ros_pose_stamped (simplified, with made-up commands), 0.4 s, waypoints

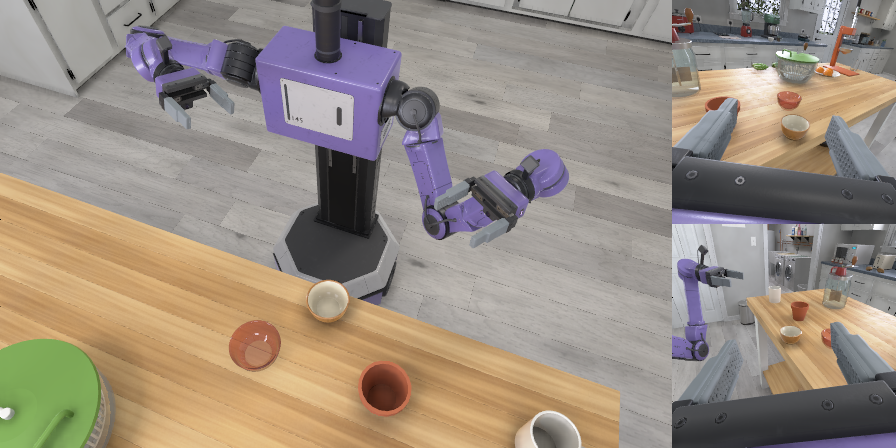R 387 -130 271, 43 90 -10, 89 -40 21, 94. L 427 414 217, 78 -62 -7, -62 -78 -5, 94. Camera 979 391 896, -55 -22 -81, -37 93 0
right_pose: {position: {x: 0.3871, y: -0.1301, z: 0.2710}, orientation: {x: -0.581, y: -0.463, z: -0.601, w: 0.295}}
right_gripper: {position: 0.0940}
left_pose: {position: {x: 0.4268, y: 0.4140, z: 0.2169}, orientation: {x: 0.684, y: -0.258, z: 0.649, w: 0.209}}
left_gripper: {position: 0.0940}

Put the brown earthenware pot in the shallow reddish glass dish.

right_pose: {position: {x: 0.4781, y: -0.0088, z: 0.2180}, orientation: {x: -0.710, y: -0.391, z: -0.516, w: 0.277}}
left_pose: {position: {x: 0.4272, y: 0.4147, z: 0.2162}, orientation: {x: 0.684, y: -0.258, z: 0.649, w: 0.209}}
